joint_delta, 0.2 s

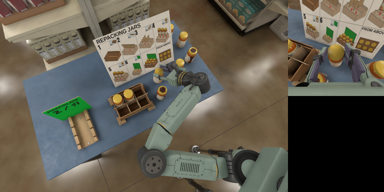R joints -41 102 75 129 125 91 -86, 742 -162 132, 81 -3 -59, -4 -100 0, 50. Torso joints 592. Base. Camera 563 184 823, 21 -25 -94, -76 -65 0

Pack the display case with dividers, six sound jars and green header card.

R490531460470461555483490
